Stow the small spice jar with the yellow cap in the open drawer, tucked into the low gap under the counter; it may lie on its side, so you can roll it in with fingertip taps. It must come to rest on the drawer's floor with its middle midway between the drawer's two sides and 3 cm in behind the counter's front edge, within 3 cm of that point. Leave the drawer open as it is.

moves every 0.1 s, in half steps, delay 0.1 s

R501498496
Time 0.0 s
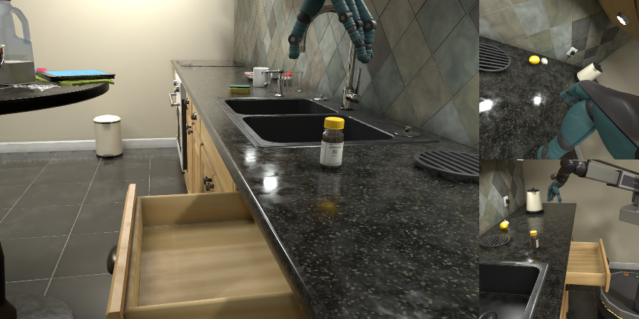C517 R534505406500600500583500444093t515490622i521603619m504605623r487605619l472601598e492460400

hold
Ri501500500r500493502l500498501
Ri502500500m501500500r500464501l501481507
Rm502500500r501442485l504457503
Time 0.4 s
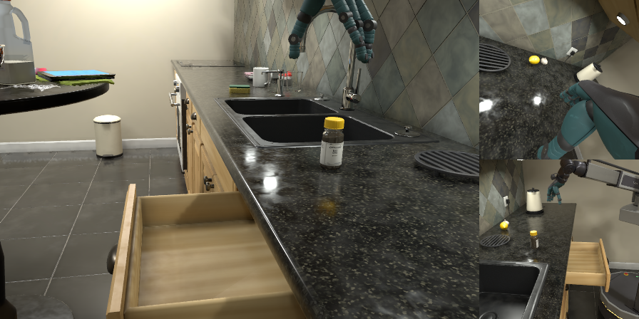C517 R534505406500600500583500444093t515490622i522603619m504605623r487600621l472600599e492460400

Rm502500500r503440464l509440482
Ri501500500r504463462l509453467
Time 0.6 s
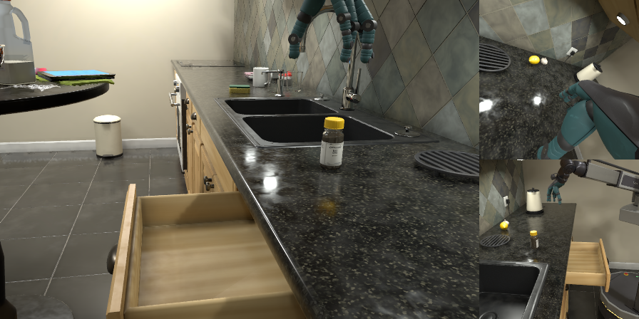C517 R534505406500600500583500444093t515490622i523603619m505605623r487557614l474569605e492460400

Rr503485473
Rl502495488
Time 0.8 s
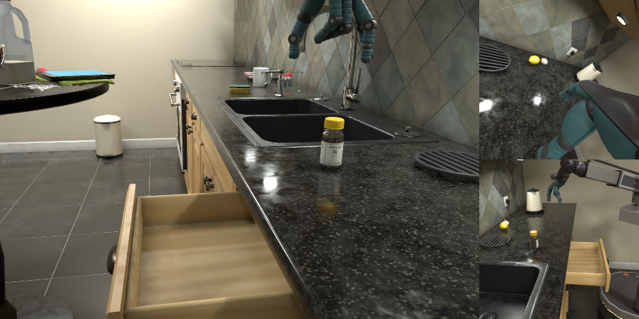C517 R534505406500600500583500444093t515490622i523603619m506605623r490535591l479539587e492460400

Rr500499495l502498494
R502502500502498500500t500504500i500497501m500496500r500500497
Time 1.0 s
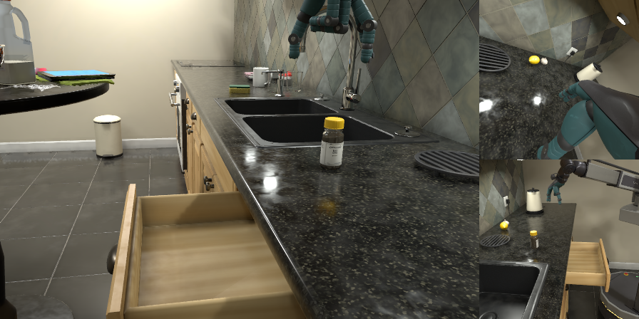C517 R534505406500600500583500444093t515490622i524603619m506605623r491532581l481534574e492460400

R507506507506494499500t500505500i500496501m500495500
R511512518513486498500t500505500m500495500
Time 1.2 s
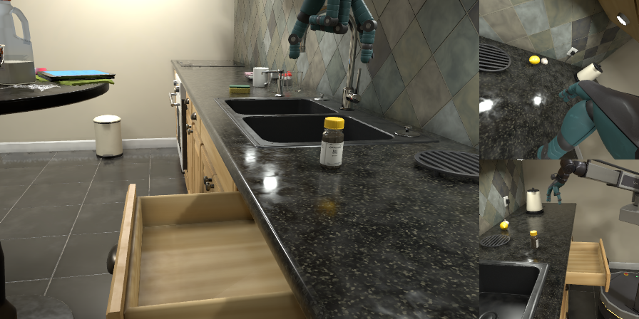C517 R534505406500600500583500444093t515491622i524603619m506604623r491532579l481532572e492460400

R515520527519478497500t500505500m500495500
R520526532521474498500t500505500m500495500
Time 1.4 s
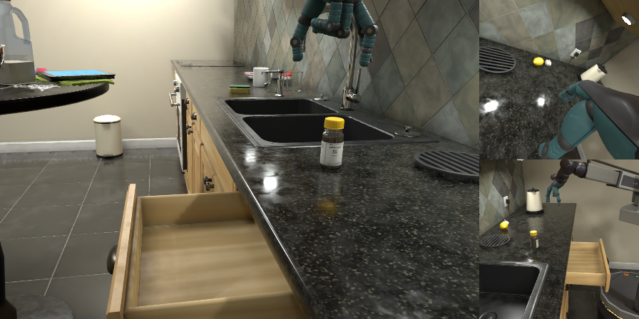C517 R536507410501600506587503450089t515496622i524599620m506600623r491532578l482532571e492462398

R522528537523472496500i500496501
R523528539525470497500
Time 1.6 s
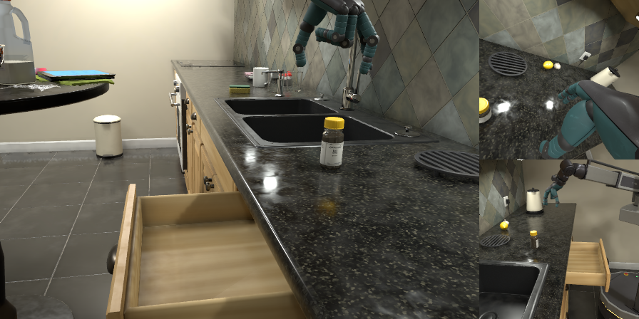C517 R538510414500599514591505460084t515499622i524599620m506597623r491532578l482532571e493465396

R523528539525470497500i500496501
R523530539525472497500
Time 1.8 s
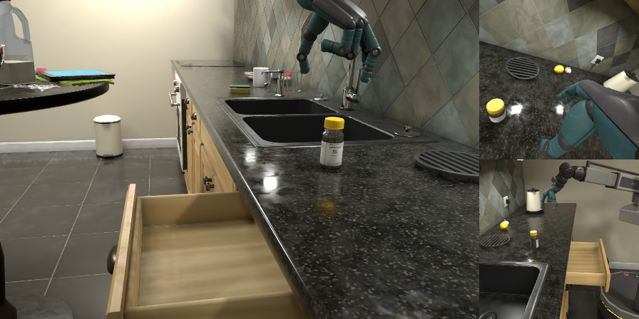C517 R540513419499597523595508471081t515499622i524596621m506596623r491532578l482532571e496468394

R523530539527472495500
R525530539527470495500
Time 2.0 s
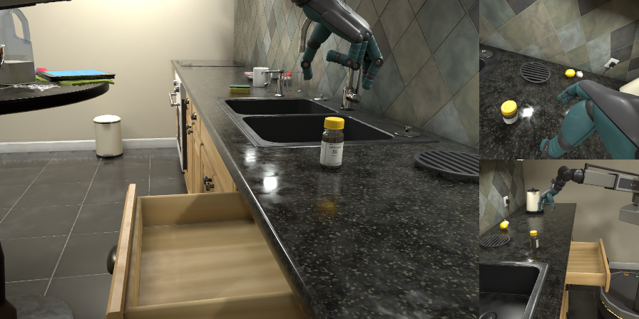C517 R542516423498596529597508479081t515500622i524595621m506596623r491532578l482532571e497470393

R525530539525470495500
R525530539525472495500
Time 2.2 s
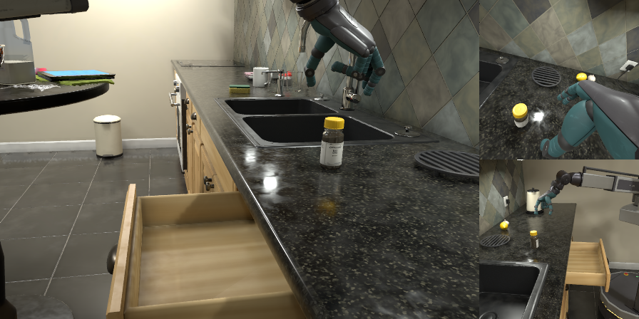C517 R545519428496592538599508491080t515500622i524595621m506596623r491532578l482532571e500475391

R523530541525472497500
R523530541525472497500
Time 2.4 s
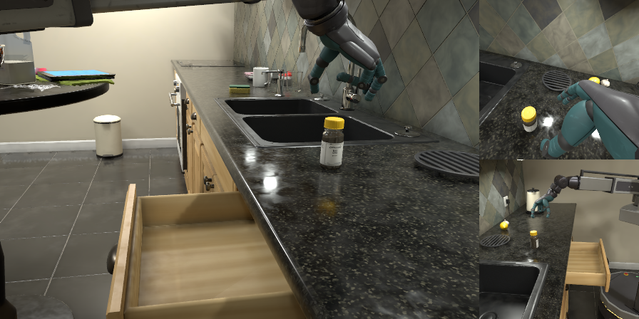C517 R547523433493589545600507503080t515500622i524595621m506596623r491532578l482532571e504480390

R524530537523472494500
R519524530519478495500
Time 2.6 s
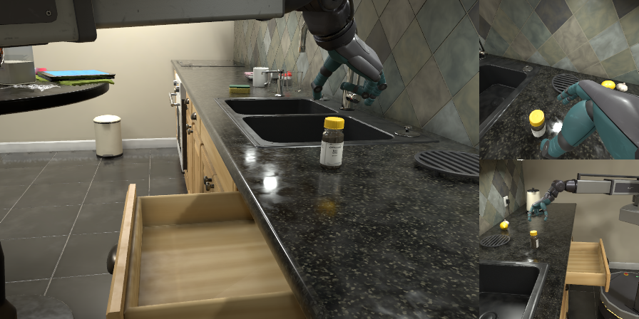C517 R549526438489585552599505514080t515500622i524595621m506596623r491532578l482532571e508485389

R514516521515484497500
R508506510
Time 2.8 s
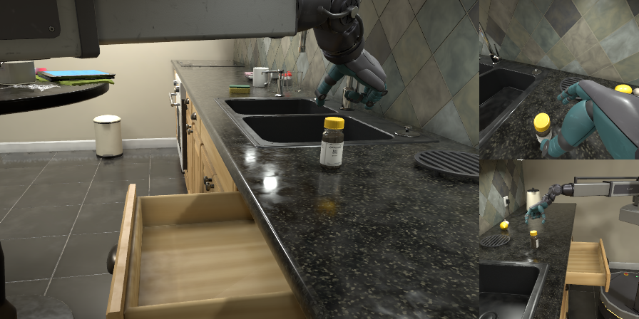C517 R551529442485581557597502523080t515500622i524595621m506596623r491532578l482532571e512490389

R504502501504498501500
hold
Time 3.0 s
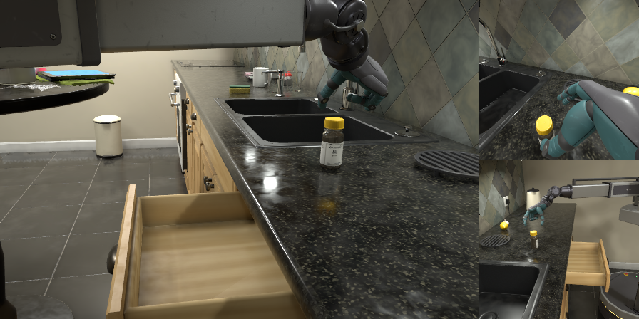C517 R552530444484579559596500526080t515500622i524595621m506596623r491532578l482532571e514492389

hold
hold
